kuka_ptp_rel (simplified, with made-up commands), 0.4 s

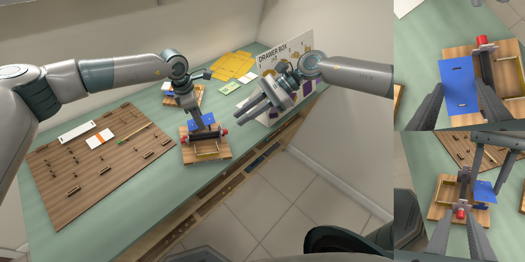R joints 83 73 -90 111 -57 57 119, 526 -275 130, 5 70 -71, 100 -7 0, 28. L joints 88 6 -95 83 -86 67 -18, 600 -152 74, -3 -32 -95, -100 8 0, 59. Torso joints 656. Base. Camera 131 -21 578, 63 -16 -76, -24 -97 0

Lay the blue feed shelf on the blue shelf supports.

R: PTP_REL {A1 0.05, A2 -0.06, A3 -0.01, A4 0.05, A5 -0.08, A6 -0.02, A7 0.14}
L: PTP_REL {A1 1.23, A2 -3.08, A3 -1.60, A4 -2.73, A5 0.19, A6 3.52, A7 0.57}
L: GRIP(54.2)
